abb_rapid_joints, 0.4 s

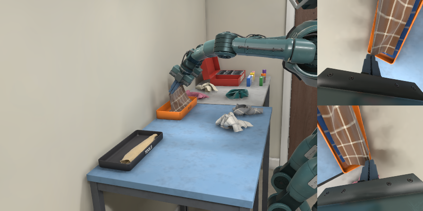R joints 85 31 -88 69 -118 61 -45, 693 -199 139, 58 0 -82, 82 1 58, 2. L joints 98 6 -112 62 73 -57 -24, 674 21 144, 59 0 -81, -81 1 -59, 2. Torso joints 372. Base. Camera 124 1398 499, 40 -87 -28, -92 -40 -7
T_ROB_R: MoveAbsJ [84.8,30.5,-88.2,68.9,-118.1,61.1,-45.4], vmax, fine, tool0;
T_ROB_R: g_MoveTo 1.8;
T_ROB_L: MoveAbsJ [97.7,5.7,-111.6,61.9,73.0,-56.9,-23.5], vmax, fine, tool0;
T_ROB_L: g_MoveTo 1.7;
Set_torso [371.8];
Set_base [0.0,0.0,0.0];

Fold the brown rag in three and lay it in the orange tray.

T_ROB_R: MoveAbsJ [82.4,25.5,-88.3,58.4,-118.7,55.7,-48.8], vmax, fine, tool0;
T_ROB_R: g_MoveTo 0.0;
T_ROB_L: MoveAbsJ [92.9,1.7,-111.7,51.2,71.7,-53.1,-27.5], vmax, fine, tool0;
T_ROB_L: g_MoveTo 0.0;
Set_base [0.0,0.2,0.0];
